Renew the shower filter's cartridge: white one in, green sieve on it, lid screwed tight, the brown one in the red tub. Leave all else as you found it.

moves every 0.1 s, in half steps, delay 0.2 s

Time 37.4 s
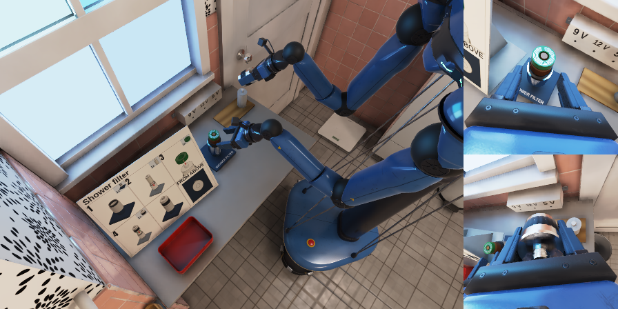C560 R507697457430568521548523585060e607708432 L484724400426562526533500594064e588708336

R560476591504526506500
R560478591502526502500
R560478591500524498500
R558478589498524496500
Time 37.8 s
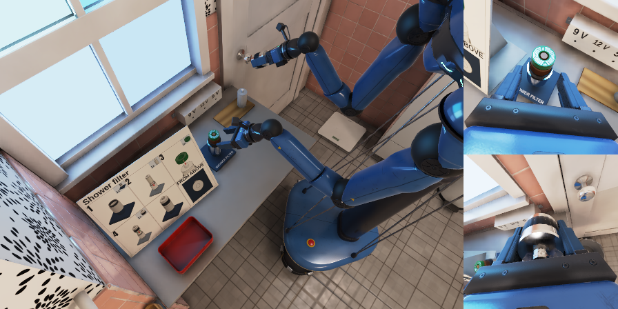C560 R521691477430562535561526575060e615709433 L484724400426562526533500594064e588708336

R549482572498520496500
R536488550498514498500
R519492525
R506496508500502498500
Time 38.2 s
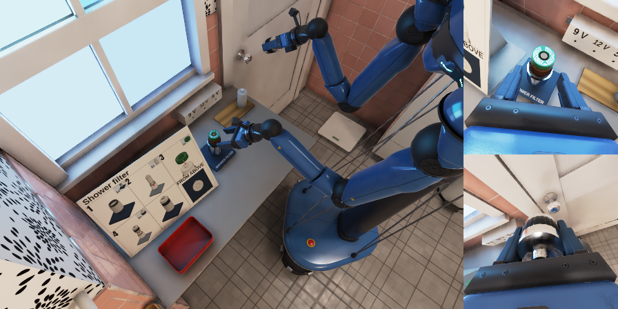C560 R532687495437564545572526564060e614709437 L484724400426562526533500594064e588708336

hold
R498500498
hold
hold
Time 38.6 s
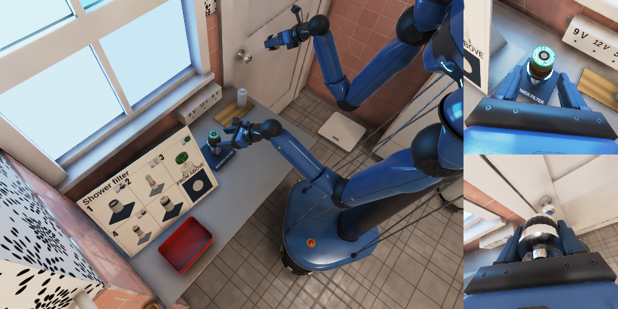C560 R534686497439565546573525563060e613708439 L484724400426562526533500594064e588708336

L490500504
L478504507
L466506510
L457508514
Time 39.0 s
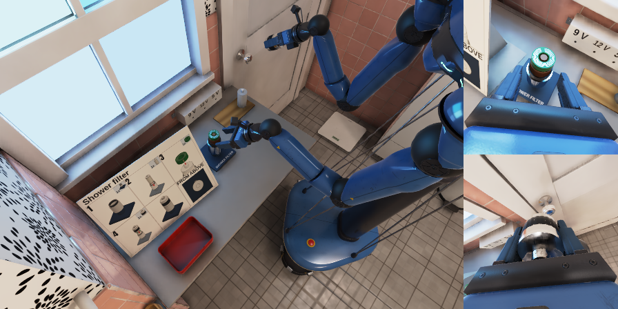C560 R534686496439565546573525563060e613708439 L482724400426562526533500594064e587708336

L465506512
R500500500 L480502507
L492500504
hold
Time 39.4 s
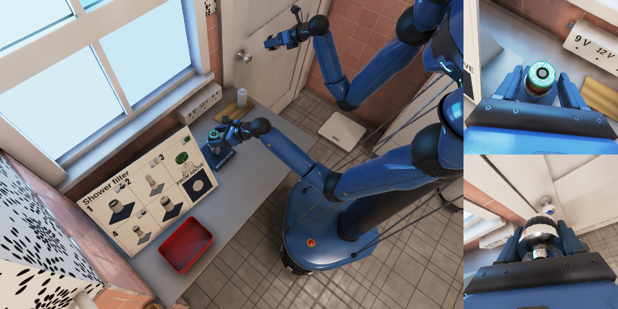C560 R534687497439565546573525563060e613708439 L475726403426562526533500595064e581706340

hold
L500498498500500500466
hold
L500500500
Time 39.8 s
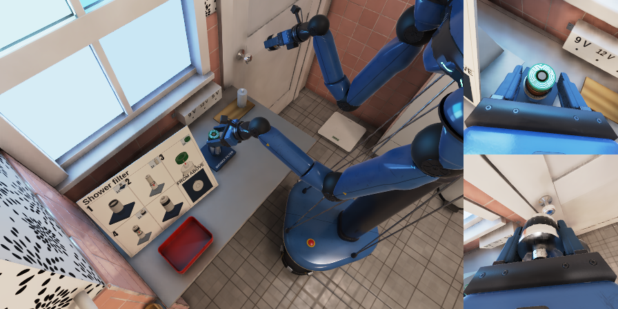C560 R534687496439565546573525563060e613708439 L474725403426562526533500594064e580705341

hold
hold
hold
hold
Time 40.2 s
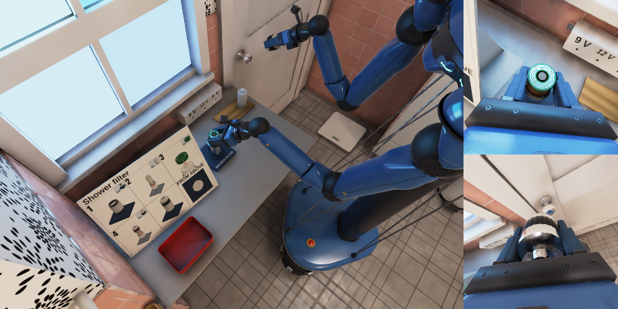C560 R534687497439565546573525563060e613708439 L474726403426562526533500595045e580705341

hold
L500488500
L502474500
L500450500
L500430500
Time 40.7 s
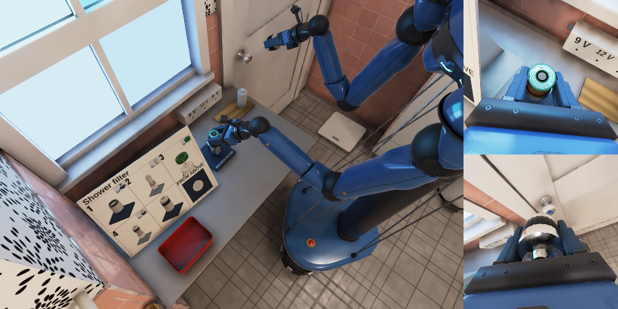C560 R534687497439565546573525563060e613708439 L474725403426562526533500595045e580705341

L500416500
L500410500
L500400500
L500398496
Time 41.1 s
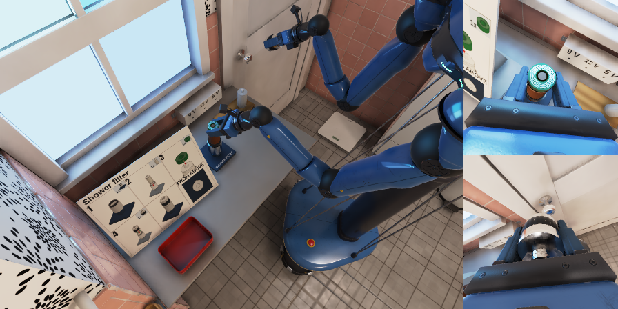C560 R534687497439565546573525563060e613708439 L474709403426562526533500594045e577704343

L497414482500498500500
L492438462500492500500
L485470433500486500500
L480500409500482500500
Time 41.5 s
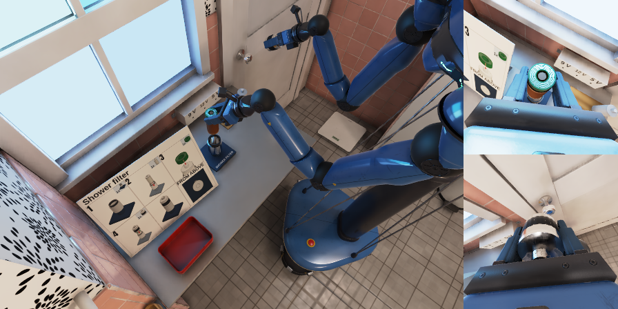C560 R534687497439565545573525563060e613708439 L474689400425562525532500595045e570700347

L477516395500480502500
L477520391500478502500
L479524393500478500500
L479526395500480500500
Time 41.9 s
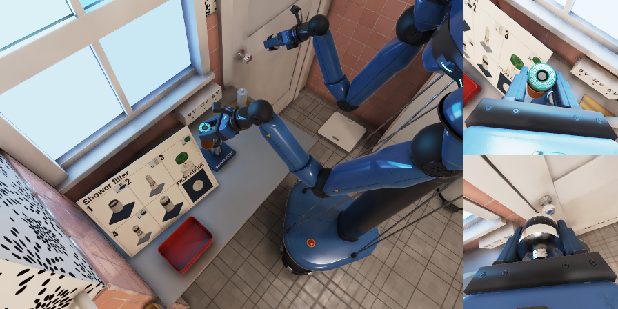C560 R534687496439565545573525563060e613708439 L469689380423562514518500598045e570701342

L479528395500480500500
L479530395500478500500
L481534397500478500500
L480538399500480500500
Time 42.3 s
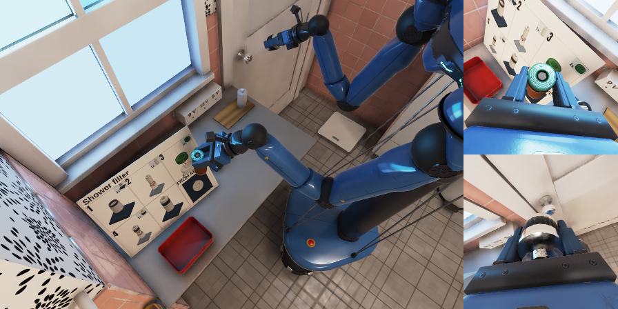C560 R534687497439565545573525563059e613708439 L464696357421562503503499600045e572704334

L482542401498480500500
L482544401498480502500
L482546403500480502500
L482548403500480500500
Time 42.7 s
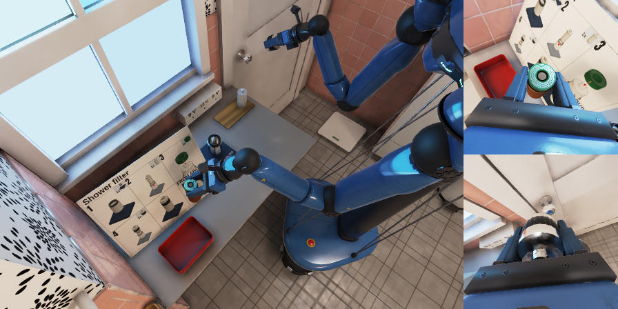C560 R534687496439565545573525563059e613708439 L460704337422562492489500599045e575705329

L482548403500480500500
L482546407500482500500
L485536425500486500500
L490524448498488500500
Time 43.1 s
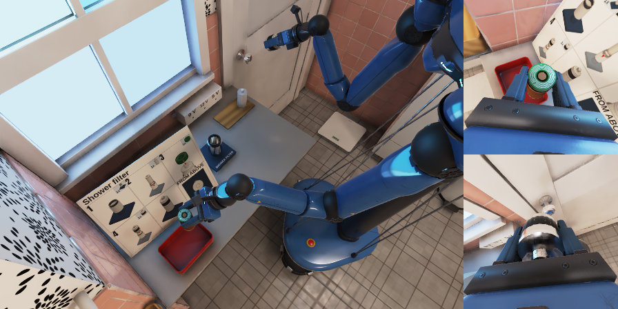C560 R534687496439565545573525563059e613708439 L455716313424562479473499596045e575706324

L497512474
hold
L502498500
hold
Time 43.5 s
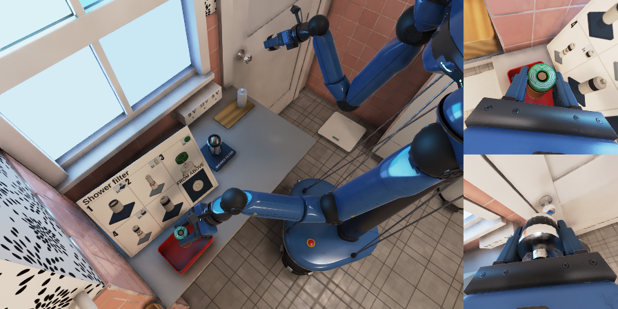C560 R534687496439565546573525563059e613708439 L453721303426562473466500594045e574705322

L500500500
L500512500
L500526500
L502544500
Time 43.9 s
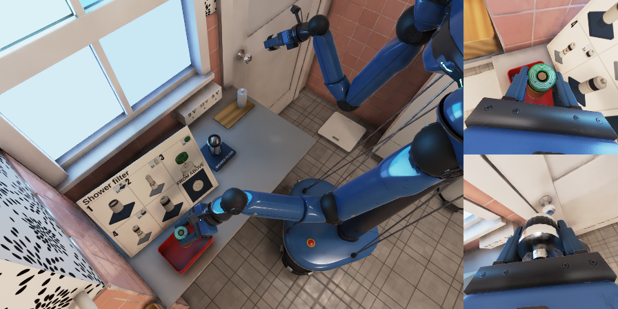C560 R534687496439565546573525563059e613708439 L453721303426562473466500594045e574705322

L502560502
L502558500
L502544500
L502526500
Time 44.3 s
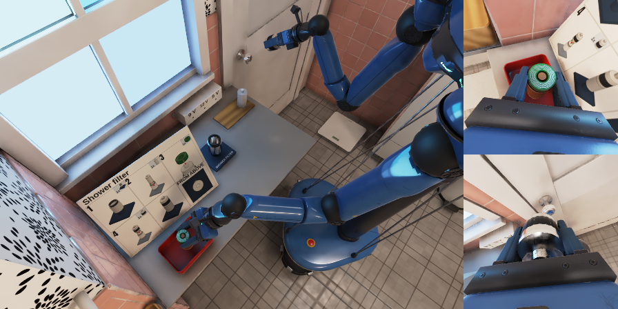C560 R534687496439565546573525563059e613708439 L453732303426562473466500594045e576706322

L500514500502500500519
hold
hold
hold
